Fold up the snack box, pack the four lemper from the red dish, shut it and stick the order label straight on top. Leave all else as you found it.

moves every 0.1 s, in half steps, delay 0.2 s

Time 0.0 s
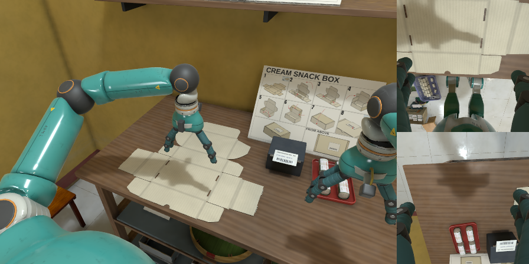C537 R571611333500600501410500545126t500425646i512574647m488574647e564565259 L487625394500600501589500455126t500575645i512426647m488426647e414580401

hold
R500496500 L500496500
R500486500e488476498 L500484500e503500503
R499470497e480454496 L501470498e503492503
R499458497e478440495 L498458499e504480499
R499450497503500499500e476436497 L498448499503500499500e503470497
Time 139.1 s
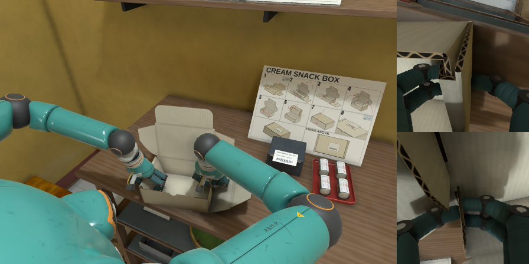C537 R503661396504594535407491537000t500490630i512504630m488505630e543599315 L453665399520596519406514532020t500517628i512479630m488481630e370588399

L500500500501502496500t500487494i500509497m500510496
L500500500502502492500i500509497
L498500499501502490500t500487493i500509497m500510496
L497498501502502488500t500488493i500509497m500510496
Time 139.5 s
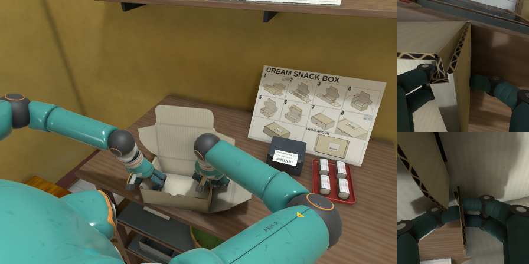C537 R503661396504594534407490537000t500490630i512505630m488505630e543599315 L453665399521596519406514532014t500515627i512482629m488484629e370588399

L499498502504504489500t500488493i500509497m500510496
L499500502503504490500m500510497
Lt500489494i500508497m500510496
L500500500t500488493i500509496m500511495
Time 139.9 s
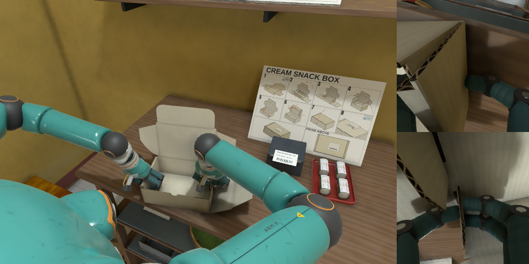C537 R504661396504594534408491537000t500490630i512505630m488505630e543599315 L453665399528594520408520533006t500511626i512486628m488487628e365589398

Lm500512494
Lt500487493i500510496
L500500500499500497500
hold
hold
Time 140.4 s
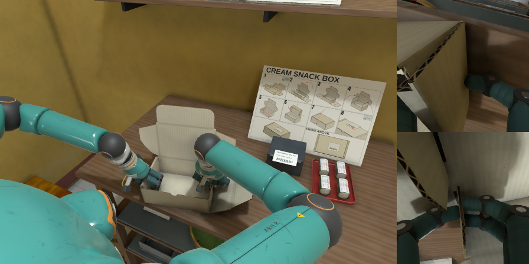C537 R504661396504594534408490537000t500490630i512505630m488505630e543599315 L453665399530593521409522534006t500510627i512486629m488488630e364590398

L501500498499504491500t500489493i500509496m500511494
L501500498498506485500t500492495i500506497m500508495
L502500501497508482500t500495497i500504498m500507497
L502500501497508482500t500496498i500503498m500505497
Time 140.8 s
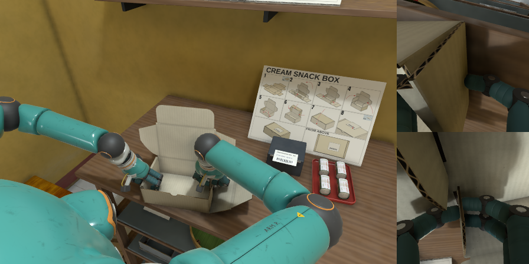C537 R504661396504594534408491537000t500490630i512505630m488505630e543599315 L453665399533592520410525535006t500510628i512486630m488487631e362590398

L502500501498504487500t500497499i500502498
Lt500498499m500504497
Lt500498500i500502499
Lt500499500m500503497
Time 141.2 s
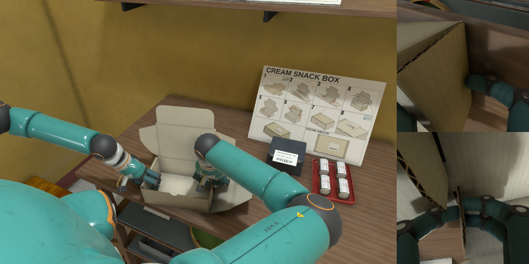C537 R504661396504594534408491537000t500490630i512505630m488505630e543599315 L453665399544588517414535538008t500511628i512485631m488487631e356591396

Rt500512491i500491494m500492496 Lt500499501i500501499m500503498
Rt500504497i500497498m500497498
Rt500499500i500501500m500501500
Rt500498500i500502500m500502500 Lt500499500
Rt500497500i500503500m500503500
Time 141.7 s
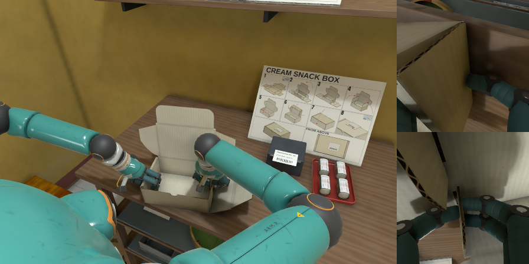C537 R504661396504594534408490537000t500489630i512505630m488505630e543599315 L453665399545588517415536538009t500512629i512485631m488487631e356591396

Rt500496500i500504500m500504500
Rt500492500i500510500m500510500
Rt500494500
Rt500498499
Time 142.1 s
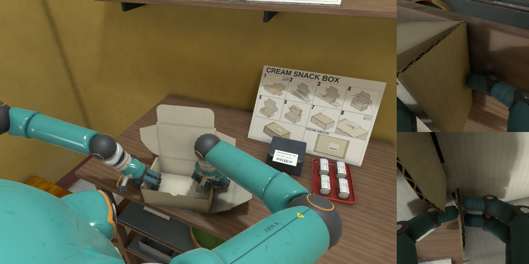C537 R503662396504594534408490537006t500485630i512509630m488509630e543599315 L453665399544588517415536538009t500512629i512485631m488487631e356591396

hold
Rt500502500
hold
hold
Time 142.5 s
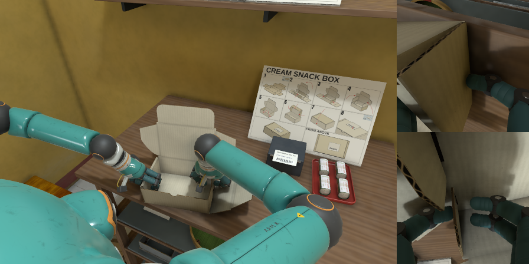C537 R503661396504594535408490537018t500481629i512516630m488516630e543599314 L453665399544588517415536538009t500512629i512485630m488487631e356591396

hold
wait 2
R500496500
R499484497
R498468493
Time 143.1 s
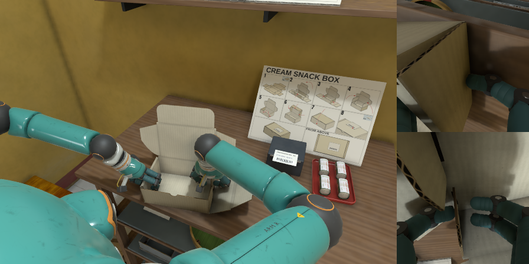C537 R503661396504594535408490537017t500483630i512517630m488516630e543599314 L453665399544588517415536538009t500512629i512485630m488487631e356591396

R499454489497498503500
R500444485492496506500
R500434479486490512500
R502432473480484517500
